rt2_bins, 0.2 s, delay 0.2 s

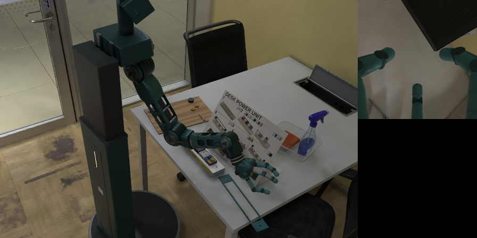R 297 -615 193, 41 -89 -22, 49 1 87, 76, tips 0 -47 153, 40 23 152, -40 23 152. Base. Camera -669 -1160 1323, 51 60 -62, 78 -63 2

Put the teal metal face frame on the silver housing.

0 136 140 116 127 179 164 121 128 128 128 128 128 128 128 128 128 128 128 128
